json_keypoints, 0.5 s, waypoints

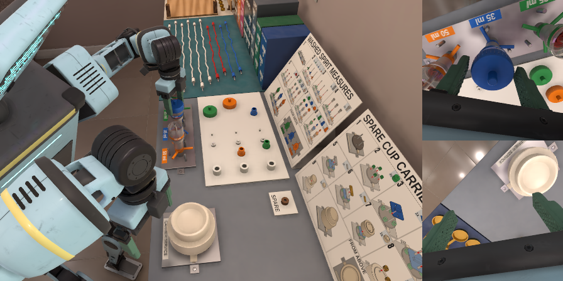R 497 -22 237, 0 0 -100, 0 100 0, 110. L 280 433 135, 0 0 -100, 2 100 0, 66. Base. Camera 737 -219 755, -31 63 -71, 91 41 -4
{"right": {"points": [496.7, -22.3, 357.1, 496.7, -87.2, 237.1, 496.8, 42.8, 237.2]}, "left": {"points": [280.5, 433.2, 254.6, 280.9, 476.1, 134.6, 279.6, 390.4, 134.6]}, "base": [0.0, 0.0, 0.000]}

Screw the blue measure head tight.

{"right": {"points": [496.6, -22.1, 357.1, 496.7, -87.0, 237.1, 496.7, 43.0, 237.1]}, "left": {"points": [281.1, 433.6, 254.7, 242.3, 453.3, 135.0, 318.1, 413.3, 134.5]}}
